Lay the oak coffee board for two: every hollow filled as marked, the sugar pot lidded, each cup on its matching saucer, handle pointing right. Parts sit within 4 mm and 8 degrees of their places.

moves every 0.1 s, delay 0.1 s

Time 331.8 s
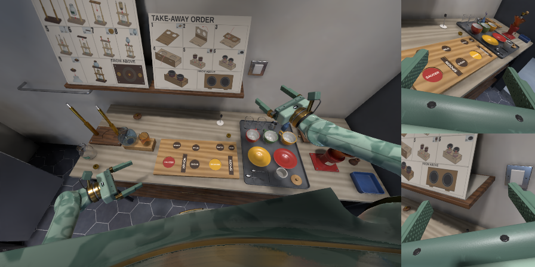C555 R568599369455507589588485546110e630567265 L436652308581520556558488419110e416610218

hold
hold
R500502500 L500502500e495501499
R500508499e500509500 L500508499e488504498
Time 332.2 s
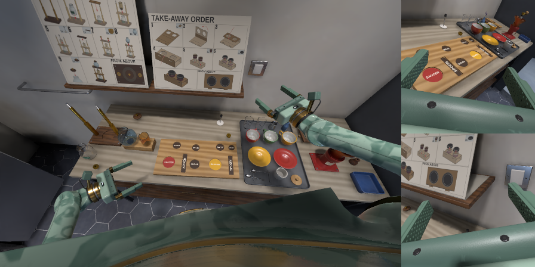C555 R568599369455507589588485546110e630567264 L436652308581520556558488419110e416609217

R500516499e500517499 L500516499e485510498
R500523500e499523499 L500523500e486515500
R500527500e498527499 L500526500e489517502
R500525500e499524500 L500524500e491518501
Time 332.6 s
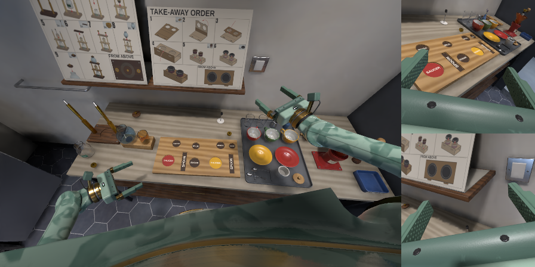C555 R568600369455507589588485546110e630567264 L436653308581520556558488419110e411606217

R500522500e500522500 L500522499e493518500
R500519500e500520500 L500520499e494518500
R500520500e500521500 L499521500e494518501
R500520500e501521500 L500520500e494518500
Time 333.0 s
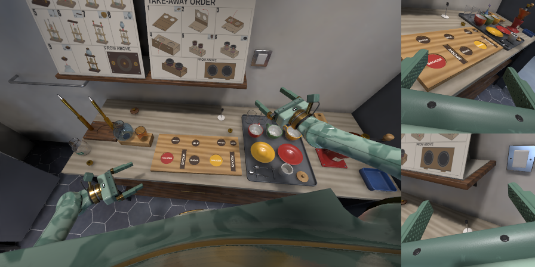C555 R568600368455507589588485546110e629569264 L436654307581520556558488420110e407606217

R500521500e500521500 L500520500e494518500
R500519499e501519500 L500519500e493517500
R500514499e503515501 L500514500e491516498
Re503508501 Le492509497
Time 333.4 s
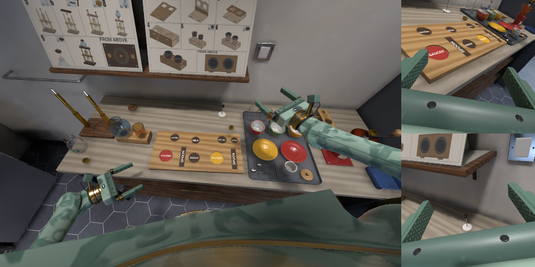C555 R568600368455507589588485546110e630568263 L436654306581520556558488420110e405604216

R500501500
hold
hold
hold
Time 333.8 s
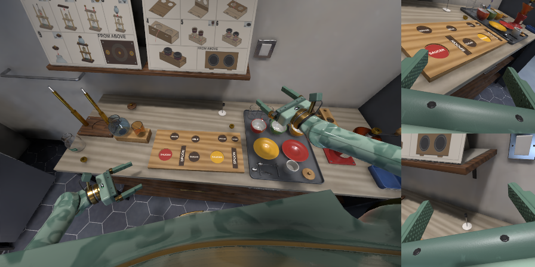C555 R568598367455507589588485546110e630567263 L436652306581520556558489420110e403604215

R502506494498499498460
R505513487496497495460
R505526480492493490460
R504538477488489486460
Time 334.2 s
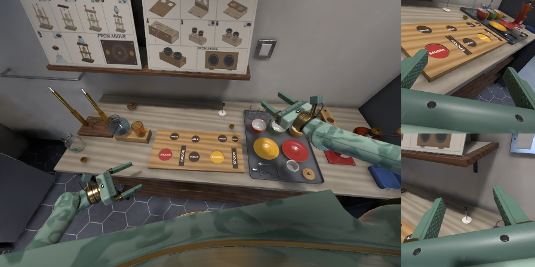C555 R570602364453513587585483549070e632565262 L436652306581520556558488420110e403604215

R502545478485487482460
R500545481484487481480
R500542483484487480500
R501540484485487480500
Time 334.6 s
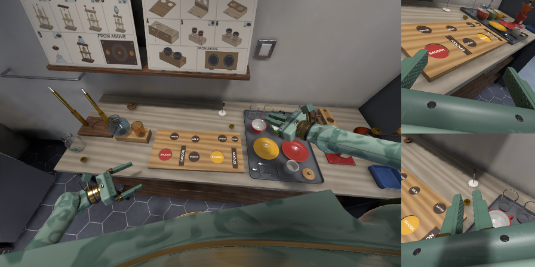C555 R570621355446543572570475567015e633559263 L436652306581520556558488420110e403604215

R503540483485486480500
R505539482486486479500
R509538478487485479500e494513504
R514537473487485479500e495512501
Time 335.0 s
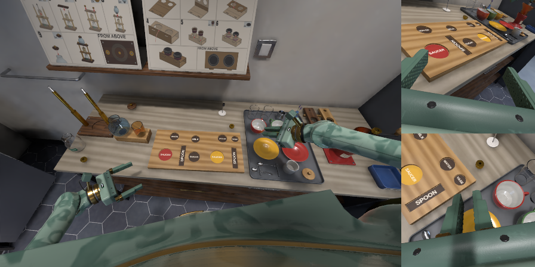C555 R572637348451571550547473584015e631562266 L436652306581520556558488420110e403604215

R521534465488485479500
R527530461490484480500
R527529463492486483500
R524530469493489487500
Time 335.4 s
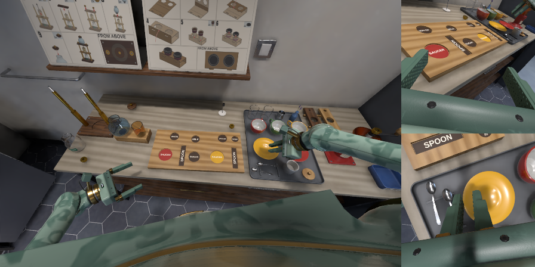C555 R582651334466590528520477595015e631564266 L436652306581520556558488420110e403604215

R517524480496493491500
R510516489498496495500
R504508494
hold
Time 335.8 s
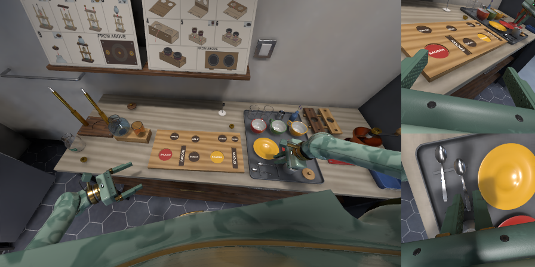C555 R588660327474594521508481598015e631565265 L436652306581520556558488420110e403604215

hold
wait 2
R499506500
R497512501
R495520502500501500500
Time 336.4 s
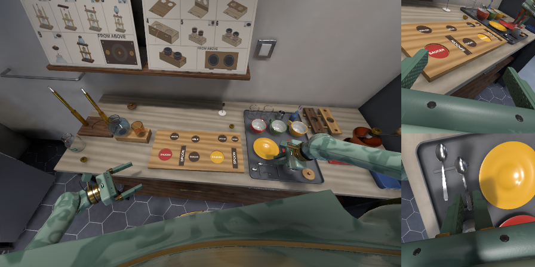C555 R588662327474594521509481598015e630568265 L436652306581520556558488420110e403604215

R494526503
R495526503
R496520502
R497514501
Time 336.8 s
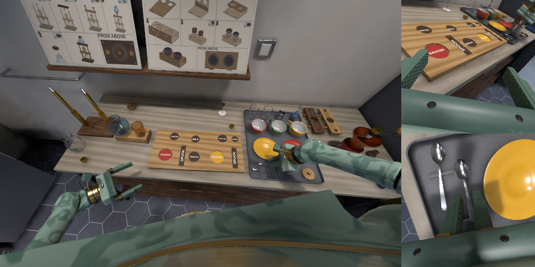C555 R586671328474594521510481598015e626575265 L436652306581520556558488420110e403604215

R498508501
R500503501
R500501500
hold
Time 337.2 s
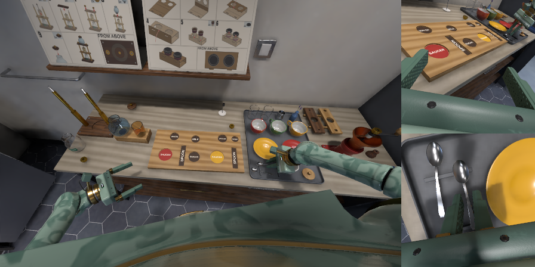C555 R585675328474594521510481598015e623578266 L436652306581520556558488420110e403604215

R500500500500500500485
hold
hold
hold
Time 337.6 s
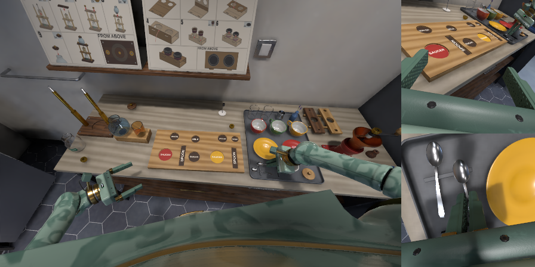C555 R585675328474594521509481598005e623579266 L436652306581520556558488420110e403604215

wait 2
R499491500
R496482500500499500500
R490476501499491500500
R484475502499482500500
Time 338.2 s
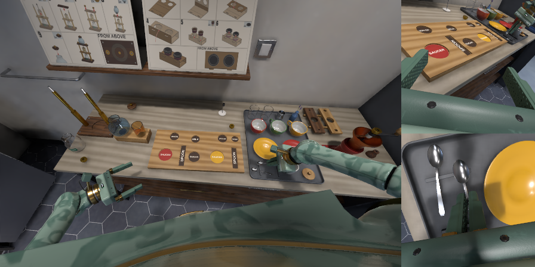C555 R584670328474594521508481598005e625575266 L436652306581520556558488420110e403604215

R481479502499474501500
R480484501499470501500
R480489499498469500500
R481491499498468500500
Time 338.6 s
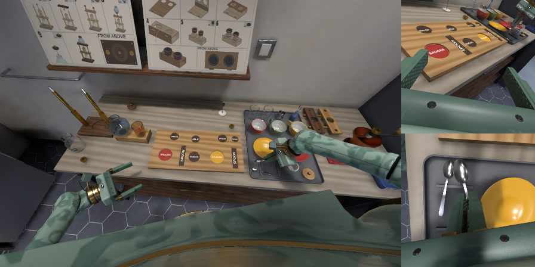C555 R577663329469595510477482596005e625574270 L436652306581520556558488420110e403604215

R481493498499468500500
R482494498499468500500
R483495497499468499500
R483496497499468499500
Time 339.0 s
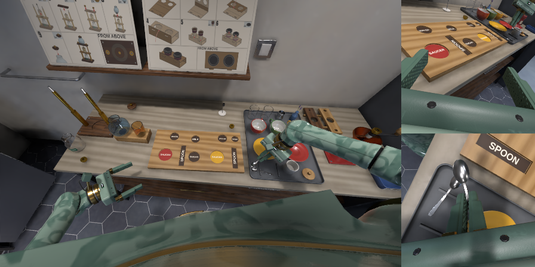C555 R569660328470595492432485572005e619578278 L436652306581520556558488420110e403604215

R483496497500468499500
R484497498499468499500
R485497498499469499500
R485498499500469499500
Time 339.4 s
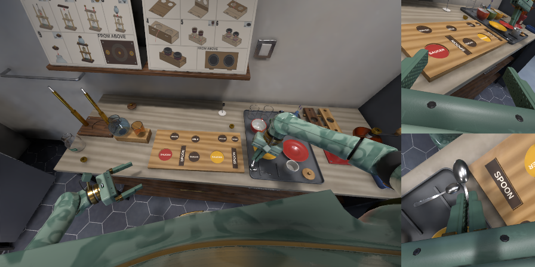C555 R562659327479595478407487533005e611581285 L436652306581520556558488420110e403604215

R485499499500469499500
R485499500500469499500
R485499501500468499500
R485500501500468499500
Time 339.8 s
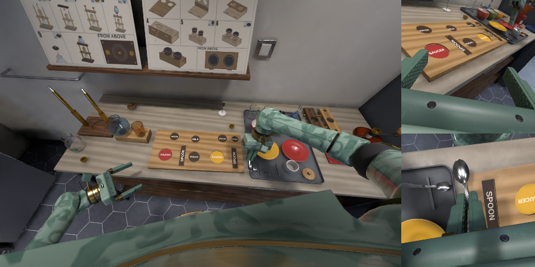C555 R556658327490595471401488495005e605583290 L436652306581520556558488420110e403604215

R485500501501468499500
R485500502501469499500
R485501503501469499500
R484501504501469499500
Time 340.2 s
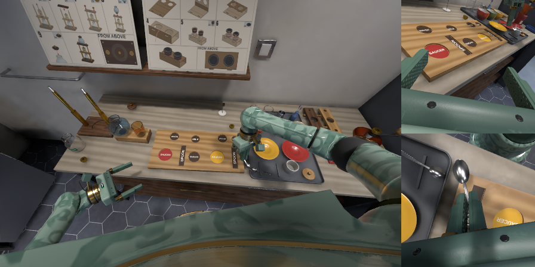C555 R550658328505595471414490451005e596585296 L436652306581520556558488420110e403604215

R484501505501468500500
R484502504501468500500
R483502505502469500500
R482501505502469500500
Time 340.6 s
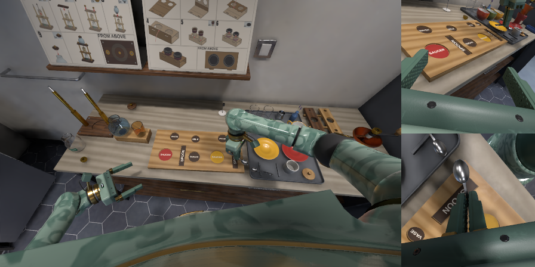C555 R543659330520596478449491414005e586588300 L436652306581520556558488420110e403604215

R482502505502468499500
R481502506502468500500
R480503507501469500500
R479503507501468501500
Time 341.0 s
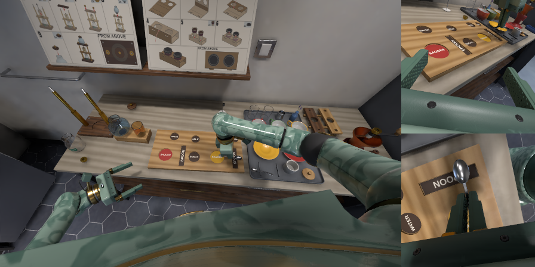C555 R535660333528596492493493400005e578589301 L436652306581520556558488420110e404604215

R478503507502468501500
R477502506502469501500
R475503506501469501500
R474503506501468501500
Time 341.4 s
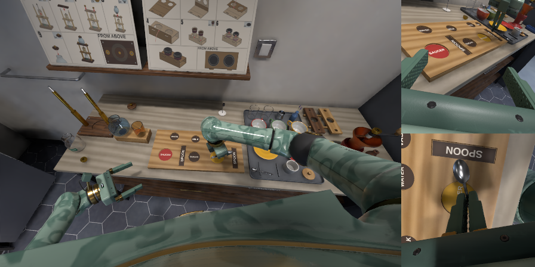C555 R525662336528596506538495407005e571590302 L436652306581520556558488420110e403604215

R472503507501468501500
R469503506502468502500
R467504506501469502500
R465504505501469502500
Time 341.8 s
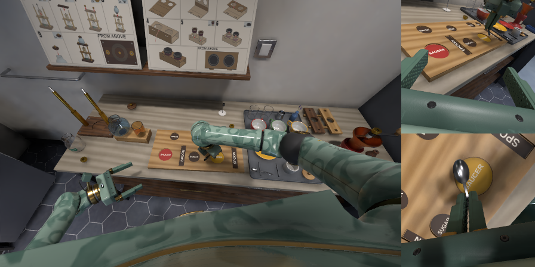C555 R515663338522596517571496430005e567590303 L436652306581520556558488420110e403604215

R461504504501469502500
R458504504501469502500
R457504503500472502500
R459504502500476501500
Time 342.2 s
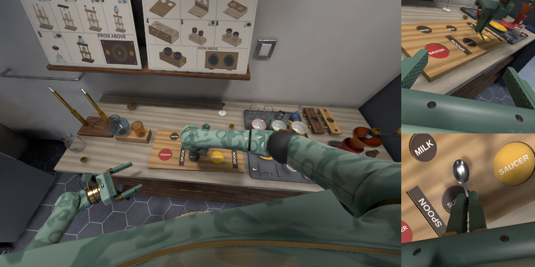C555 R499665340511596525595498468005e557589304 L436652306581520556558488420110e403604215

R469503501501483501500
R480502500501490501500
R491501500500496501500
hold
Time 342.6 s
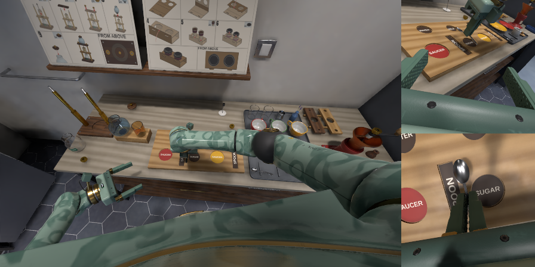C555 R486667341503596528600499493005e548588304 L436652306581520556558488420110e404604215

hold
R501499499500500500500
hold
hold
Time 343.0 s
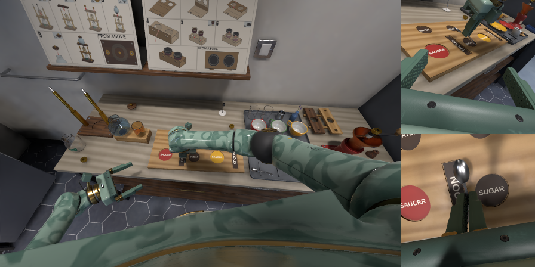C555 R485667341502596527600500494005e547588303 L436652306581520556558488420110e403604215

hold
R500500500
R497501500
R493502500
R489506501500501500500
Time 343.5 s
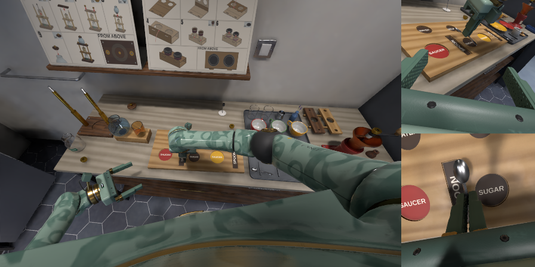C555 R484667341502596527600499494005e546588303 L436652306581520556558488420110e403604215

R487511501500501501500
R489515501
R494514500
R499511500
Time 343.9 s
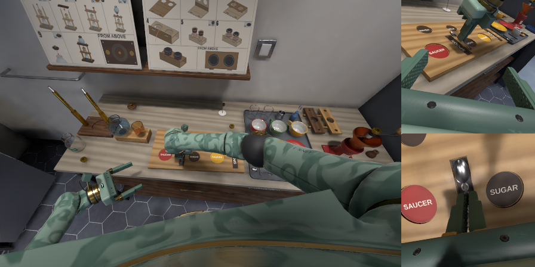C555 R480672341502596527600500493005e538589300 L436652306581520556558488420110e404604215

R500507500
R500504500
hold
hold
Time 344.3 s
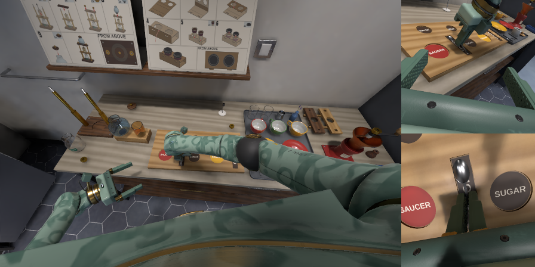C555 R479675341502596527600500493005e536589299 L436652306581520556558488420110e403604215

R501500499500501500510
R500500499500501500508
R500500500500500500500
R500500500
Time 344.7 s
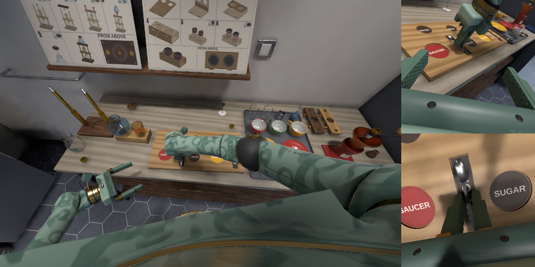C555 R479675341502596527600500493013e536589299 L436652306581520556558488420110e403604215

R500499500
R500494498
R501488496
R506480491
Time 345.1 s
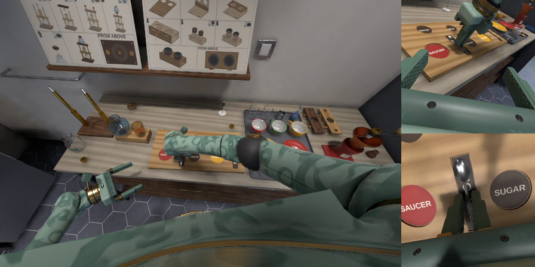C555 R479674341502596527600500493013e537589299 L436652306581520556558488420110e404604215

R513476485
R524481477500499500500
R535491470500497499503
R543502465500495499500
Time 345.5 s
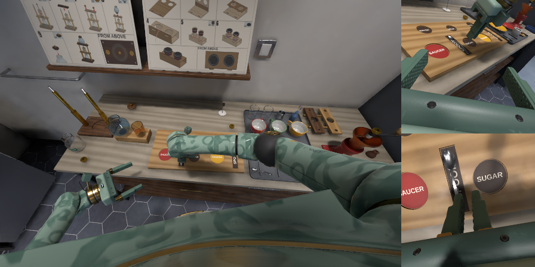C555 R486665333501596528600501494013e549590302 L436652306581520556558488420110e404604215

R548508464499494498500
R552511465499492498500e551501493
R553510469500489498500
R555509473500486497500
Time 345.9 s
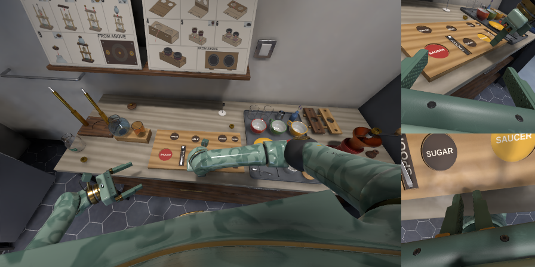C555 R505668319500596528600499504016e571593300 L436652306581520556558488420110e403604215

R557507477501484497500
R557503483501481497500
R558500488502478497500
R554497494503476497500
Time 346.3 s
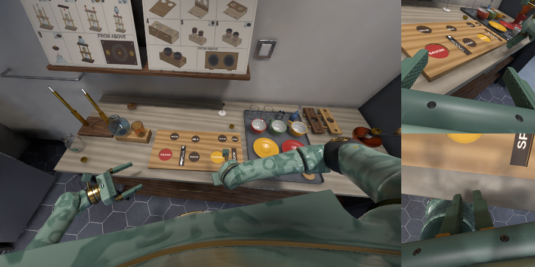C555 R529670311497595530595494529016e593588296 L436652306581520556558488420110e403604215

R552497496503474497500
R549496500503473497500
R546495503504473498500
R543495506505473499500
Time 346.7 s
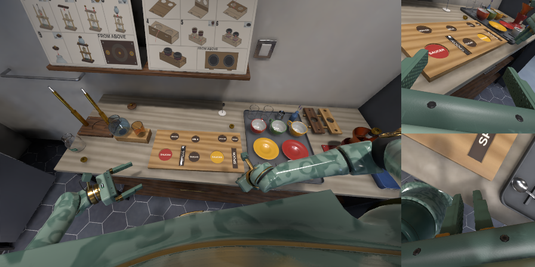C555 R550668310489594532578488562016e611575291 L436652306581520556558488420110e403604215

R542495507505473500500
R540494508505473501500
R539494510504474502500
R535494511503477502500
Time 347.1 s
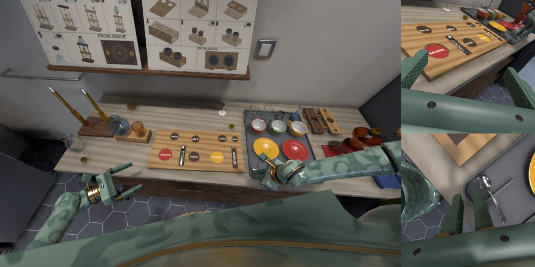C555 R569666313475592531545482588016e625559284 L436652306581520556558488420110e403604215

R530495511503482502500
R521496508502488502500
R513497505501493501500
R507498502
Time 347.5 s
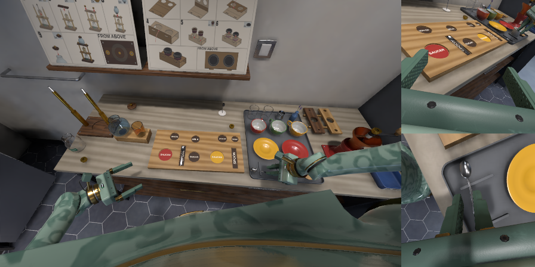C555 R578664316467590528528480594016e628554282 L436652306581520556558488420110e403604215

R502500501500499500500
R500500500
hold
R500501499
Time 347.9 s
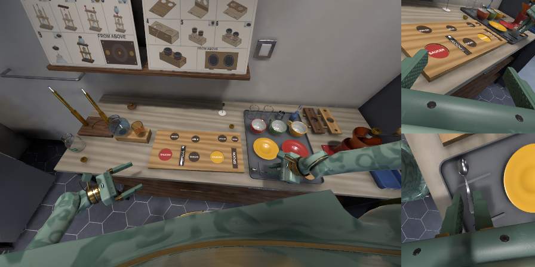C555 R579664317467590528526480594016e628552282 L436652306581520556558488420110e403604215

R501505500
R502511501
R500518503
R497523504 L500500500
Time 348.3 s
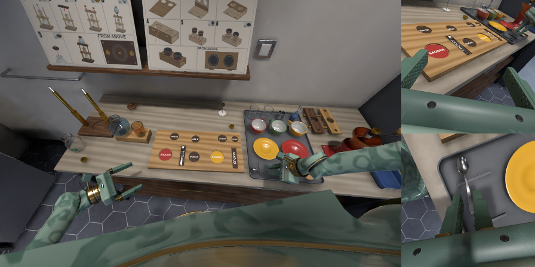C555 R580669317467590528526480594016e627556283 L436652306581520556558488420110e403604215

R496522504
R495517503
R497511501
R498507501
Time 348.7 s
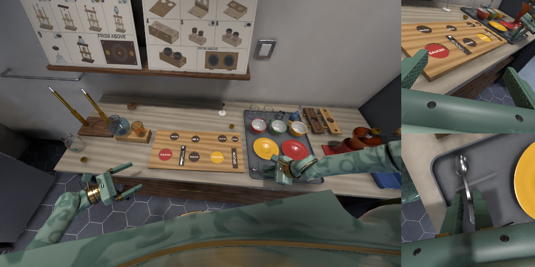C555 R578676318467590528526480595016e624562284 L436652306581520556558488420110e403604215

hold
hold
hold
R500500500500500500484
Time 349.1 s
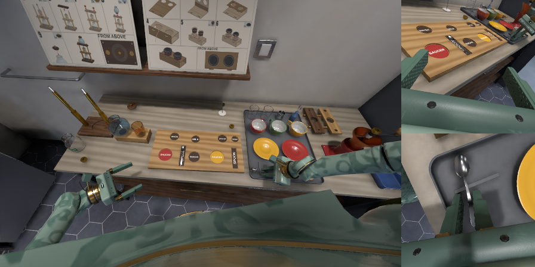C555 R578677319467590528526480594016e623564285 L436652306581520556558488420110e403604215

hold
hold
hold
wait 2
R500493500
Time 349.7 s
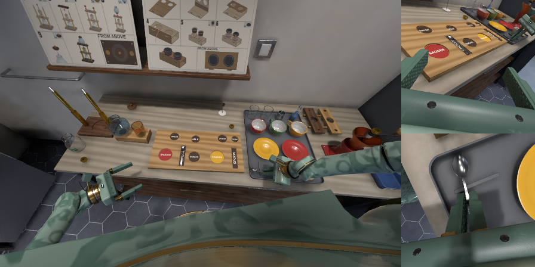C555 R578677319467590528526480594006e623564285 L436652306581520556558488420110e403604215

R498486501500501500500
R492476504499506501500
R485470507498512501500
R480473511497520501500
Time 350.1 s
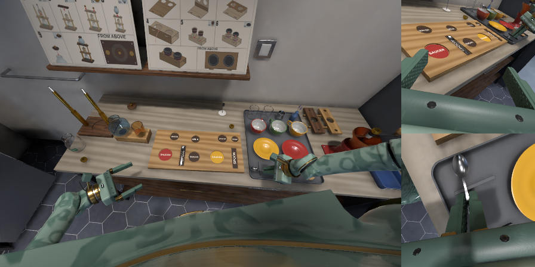C555 R577672320468590529529481594006e624560285 L436652306581520556558488420110e403604215

R476482513496526502500
R476490515496528502500
R478494514497528502500
R479498513498528503500
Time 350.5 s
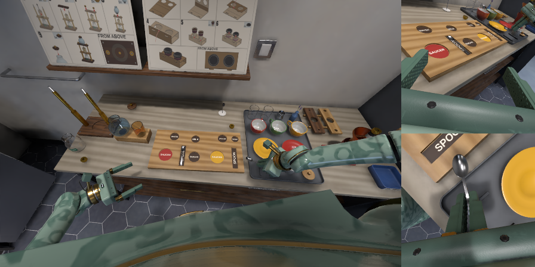C555 R568663325476591534560486579006e623558288 L436652306581520556558488420110e404604215

R479500511498529503500
R479503510498529503500
R479504510498529503500
R479505509499529504500
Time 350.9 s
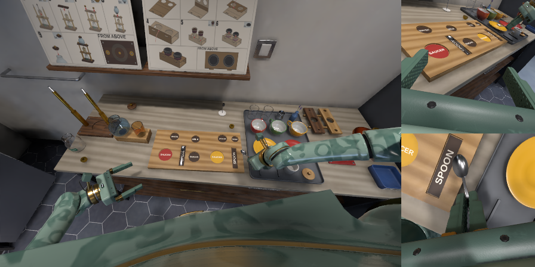C555 R559663330487591538587492548006e617566292 L436652306581520556558488420110e403604215

R478505508499528504500
R479506508499526504500
R480505507499523503500
R484504505500517502500
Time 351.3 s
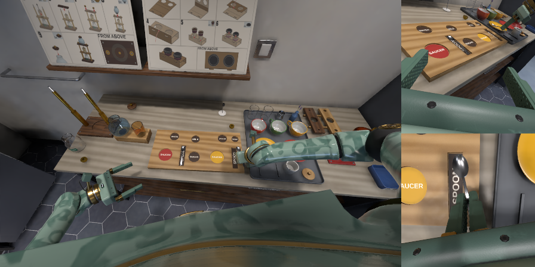C555 R550666334498592540599498510006e608574296 L436652306581520556558488420110e403604215

R489503503500510501500
R494501501
hold
hold
